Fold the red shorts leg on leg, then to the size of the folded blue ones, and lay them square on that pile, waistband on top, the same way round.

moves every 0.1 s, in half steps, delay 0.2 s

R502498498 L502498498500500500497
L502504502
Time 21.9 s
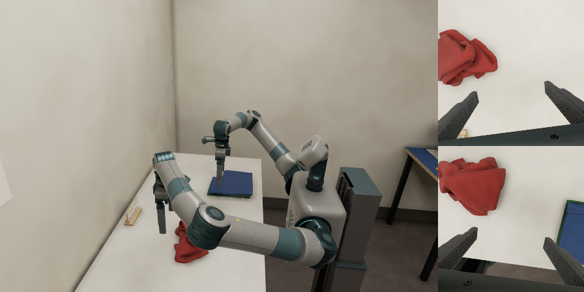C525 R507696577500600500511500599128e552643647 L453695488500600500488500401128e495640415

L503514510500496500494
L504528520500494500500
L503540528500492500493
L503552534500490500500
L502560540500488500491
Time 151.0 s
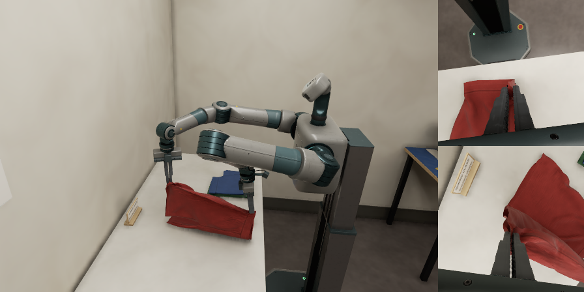C525 R443696560501600500598499521004e507623615 L545721537518598498487501401009e498607477

Le500520482
R502500500
hold
R502496502
hold
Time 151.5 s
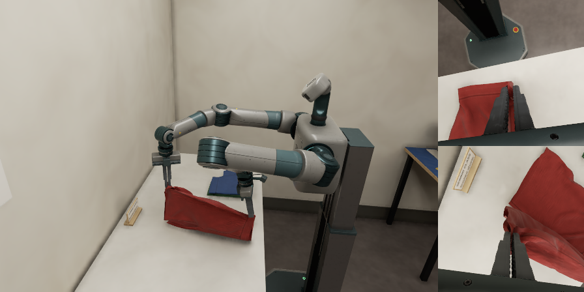C525 R443698557501600500598499520004e507624613 L544722534520598498482501402009e499609473

hold
hold
hold
hold
hold
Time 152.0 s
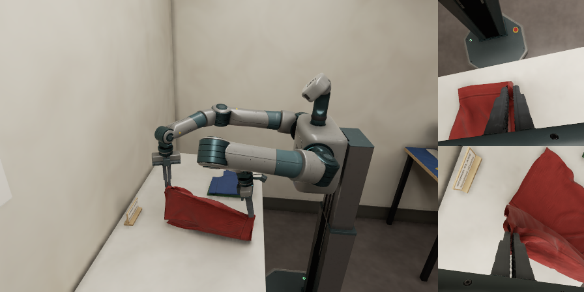C525 R443698557501600500598499520004e507624613 L544722534520598498482501402009e499609473

R503502506 L505502506500504500500
R505508512500502500500 L505506508500508502500
R506514518500504500500 L505510512502512502500
R506518524 L505512514502514502500
R507520527500506502500 L506516518502516502500
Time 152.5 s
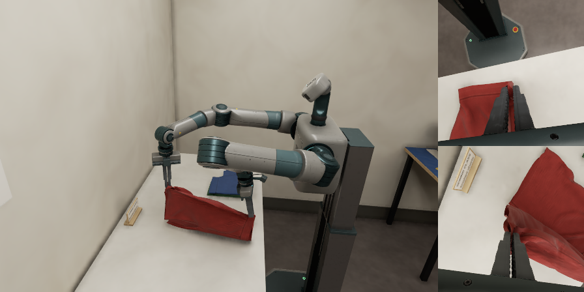C525 R443699558501600500598499520004e507625614 L544723534520598497480502402009e498610475

R509524529500506500500 L506518520502518502500
R511526531500506500500 L506520522504520504500
R511530535500508500500 L506520522504522504500
R510532537500508500500 L506522524504524504500
R510534539500508500500 L506524524504526504500
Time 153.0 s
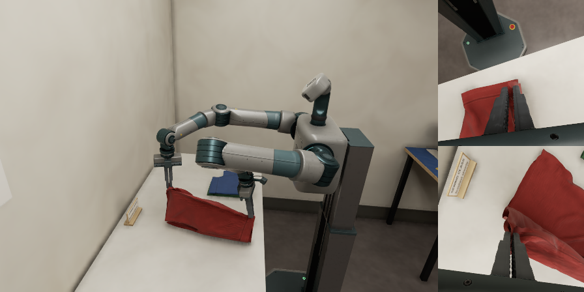C525 R444703563501600500599499517004e507627619 L545726537518598497469503405009e497613479

R510536541500508500500 L508524525504528504500
R512538543500508500500 L509526527505530506500e492520545
R512542545500510500500 L509526529505530506500e495522551
R514542547500510500500 L507528529507532505500e497520549
R513544549500510502500 L507528531506532503500
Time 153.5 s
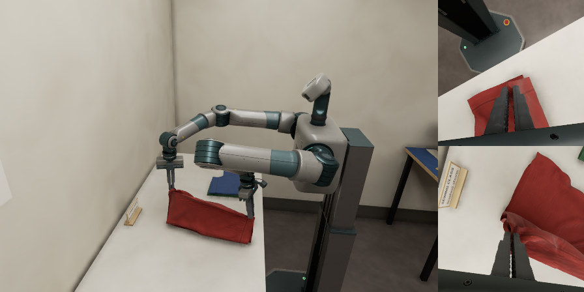C525 R445712571501600500599499511004e508631628 L546732543514599497450505413009e495618489

R513544549498510502500 L507528529506534503500
R513546551500510500500 L507528531507534505500
R515546551500510500500 L507528531505536506500
R513546553500510500500 L507528531505536506500
R513546553500510500500 L509530531504536504500
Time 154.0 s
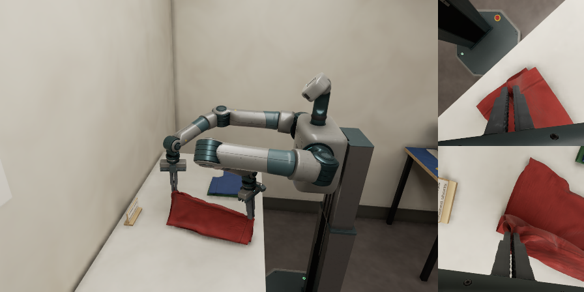C525 R447720580500600500600500505004e509634636 L546737548511599498433506426009e494622497

R513548553500510500500 L509528531504536504500
R515548553500510500500 L507528529502536504500
R513546551500510500500 L507526529502536504500
R513546551500512500500 L507526529502536504500e509512553
R513546553500512500500e511522529 L509526529502536504500e507510552
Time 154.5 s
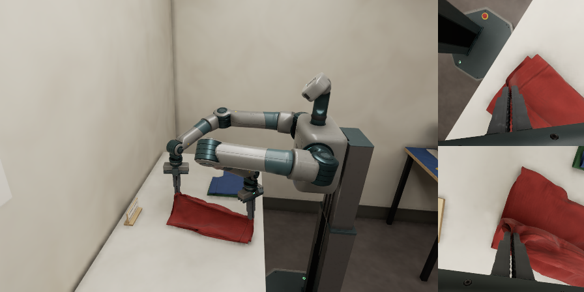C525 R450730591501600500600499498004e512640645 L547743555508600499417506445004e495626507

R513544551500510502500 L509526529502536504500e509512549
R513542551500510502500 L507526529504534504490e508512541
R513542549500510500500 L507524529504534504500e505524528
R513540549500510500500 L507524527504534502500e503540514
R510538545500510500500 L509522527502532502500e503544514
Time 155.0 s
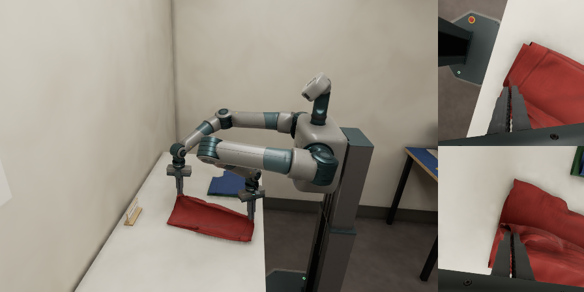C525 R452740601500600500600500491004e515643652 L548749561505600498405504468004e496629518

R510534543500510502500 L509522527502530502500e503542512
R510532543502510502500 L507520527502530504500e505546512
R512530543502510500500 L507518527500528504500e505542514
R510528541500510500500 L509518527500526504500e505544512
R510524537500510500500 L507516527500524502500e505542508
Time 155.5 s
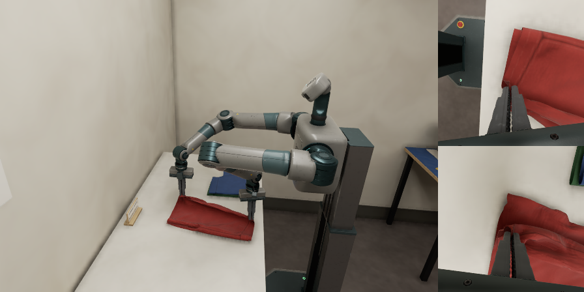C525 R454749612501600500599499484004e518648659 L549754568502600499400502491004e497638522

R507522533500508502500 L508516523500522502500e503534506
R507520531502508502500 L506512522502520502500e505526508
R507518527 L508512519502518502500
R506514524500506500500 L508510517502516502500e505518510
R504510518 L505508514500514500500e505518506
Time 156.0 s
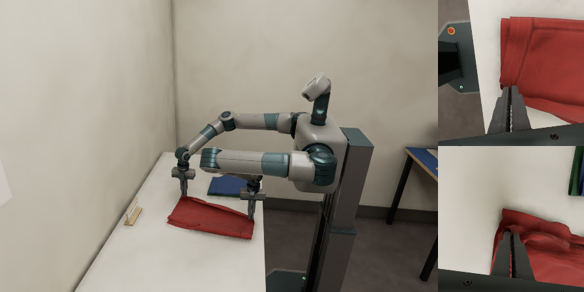C525 R456754619501600500598499478004e520651662 L550757573500600499400500506004e498644524

R503504512500504500500 L505504508e502516498
hold
hold
hold
R502496504
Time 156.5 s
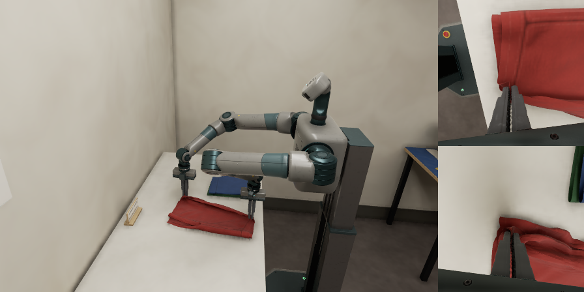C525 R457757623501600499597499476004e521652664 L550759576499600500401499514004e499647526

R505496510500502502500 L504498498500500500500
R508498517500504502500
R510498521
R510498525500504502500
R511500527502504500500
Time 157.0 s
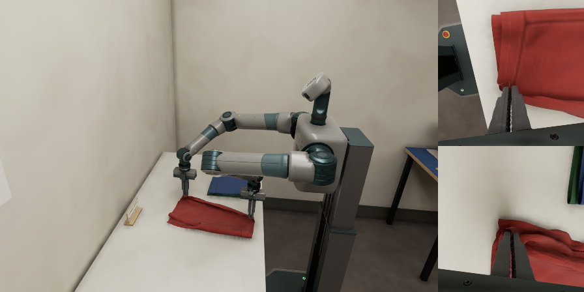C525 R458757624501600499597499475004e523652666 L550759576499600500401499515004e499647526

R513502529502506500500
R513504527502508500500
R513508527500508502500
R510512525500508502500
R508518523500508502500
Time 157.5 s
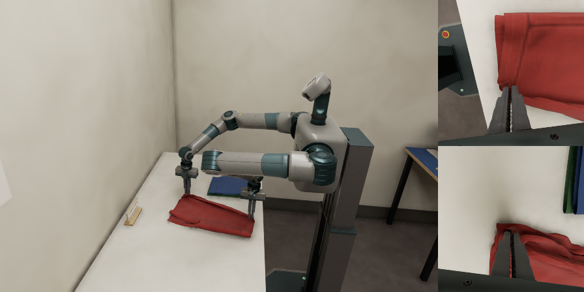C525 R460758630501600500596499471004e525652670 L550759576499600500401499515004e499647526

R508518519500508500500
R505518516502508500500
R503514512502506502516
R503508508502504502500
hold
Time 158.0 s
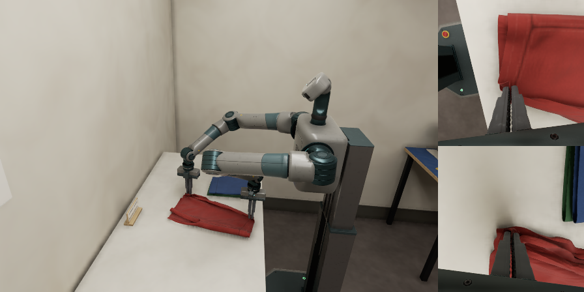C525 R462761634501600499595499467004e527654672 L550759576499600500401499515004e499647526

hold
R502500498500502500518
R500496498
R498492496500500500500
R498482498500496500500
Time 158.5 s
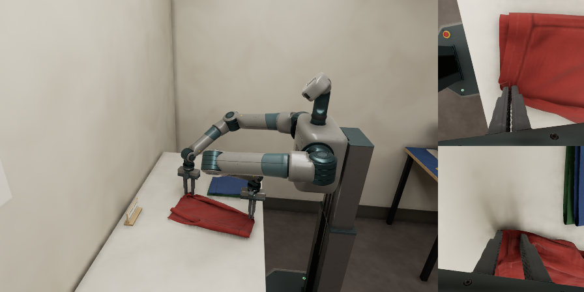C525 R462763635501600500594499466038e527654672 L551759576499600500401499515004e499647526

R500474498500492500506
R500462500500488500500
R500456500500486500504
R500454500500482500500
R500458500500478500500
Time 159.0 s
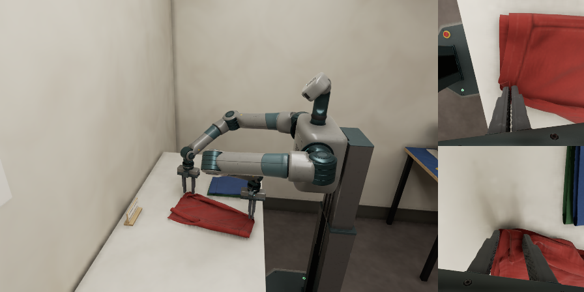C525 R461759636501600500595499469048e527652673 L551759576499600500401499514004e499647526

R500462498500470500500
R500468500500466500500
R502474500500462500500
R502478500500462500500
R502480498500462500500
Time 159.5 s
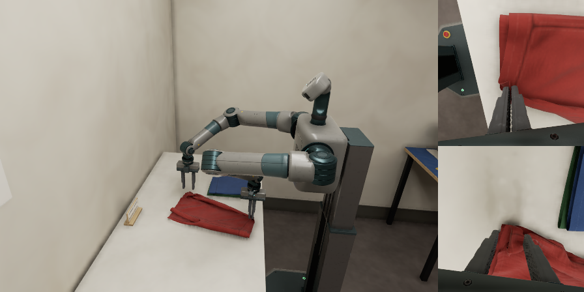C525 R461752636501600500599499485048e528648675 L551759576499600500401499514004e499647526

R502482498500464500500
R502486498500468500500
R502490498500470502500
R502494498500476502500
R502496498500480500500
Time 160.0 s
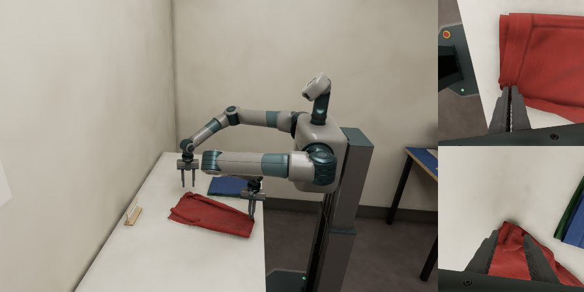C525 R461748636501600499599499513048e528647676 L551759576499600500401499514004e499647526

R504496498
hold
R502496498502498500500
hold
hold
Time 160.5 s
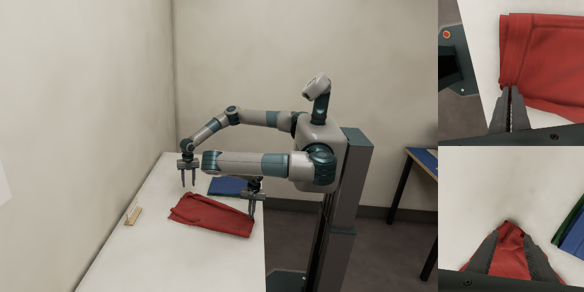C525 R461748636501600499597499523048e528647676 L551759576499600500401499514004e499647526

R502498498
hold
hold
R504498496
hold
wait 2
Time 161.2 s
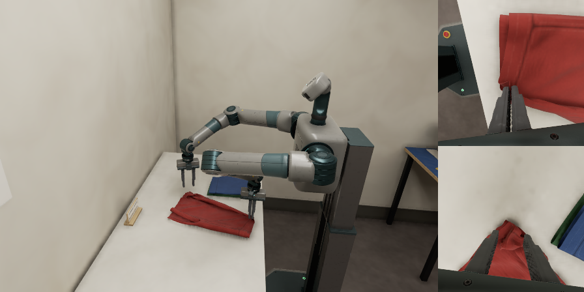C525 R461748636501600500597499524048e528646675 L551759576499600500401499514004e499647526

R502498498500496500500
R504498498500490500500
R504500500500486500500
R504500500500482502500
R504502500500478502500
R504502498500474500500e495500494
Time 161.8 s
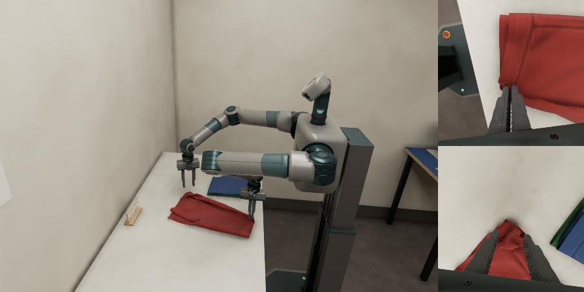C525 R461748636501600500596499529048e528647676 L551759576499600500401499514004e499647526

R504502498500470500500
R504500498500468500500
R504502500500466500500
R506502499500464500500
R506504499500462500500
